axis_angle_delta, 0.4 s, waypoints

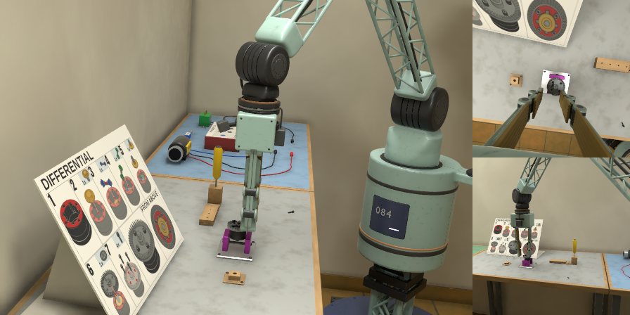R 851 -6 93, 0 0 -100, -82 -57 0, 47. Base. Camera 1839 758 584, -74 -61 -28, -65 76 7

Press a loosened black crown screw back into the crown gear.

position: -0.3 -0.2 -0.1; rotation: 0.58 -0.78 0.23 0.1; gripper: 4.7
base: 0.0 0.0 0.0
